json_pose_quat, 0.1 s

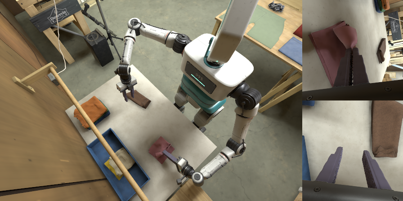R 460 -284 162, 17 17 -97, -98 0 -17, 45. L 497 155 62, 14 -88 -45, -8 -46 88, 3. Base. Camera 611 214 1152, -24 -35 -91, -78 62 -4
{"right": {"position": [0.460, -0.284, 0.162], "rotation": [0.123, -0.708, 0.695, 0.000], "gripper": 0.045}, "left": {"position": [0.497, 0.155, 0.062], "rotation": [0.518, 0.851, 0.005, 0.082], "gripper": 0.003}, "base": [0.000, 0.000, 0.000]}

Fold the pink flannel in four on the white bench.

{"right": {"rotation": [0.124, -0.708, 0.695, -0.001]}, "left": {"position": [0.495, 0.171, 0.048], "rotation": [0.563, 0.822, -0.001, 0.081], "gripper": 0.004}}
